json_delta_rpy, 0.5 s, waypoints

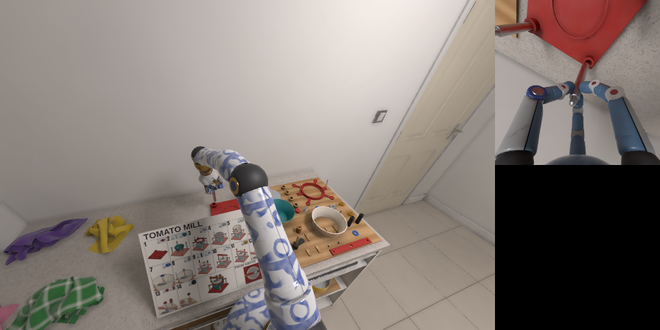R 682 111 1031, 24 -11 -97, 3 99 -10, 9, tips 0 -13 145, 10 6 145, -11 7 145. Base. Camera 24 125 1621, 78 -24 -57, -30 -96 0

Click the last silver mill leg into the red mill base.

{"arm": {"position": {"x": -1.6, "y": 5.9, "z": -1.9}, "rotation": {"roll": 0.2, "pitch": 0.1, "yaw": 0.1}, "grip": 0.18, "thumb": {"thumb_x": 0.0, "thumb_y": 27.9, "thumb_z": -18.8}, "index": {"index_x": -32.2, "index_y": -18.7, "index_z": -28.8}, "middle": {"middle_x": 29.3, "middle_y": -22.5, "middle_z": -27.0}}, "base": {"forward": 0.0, "left": 0.1, "turn_left": 0.0}}
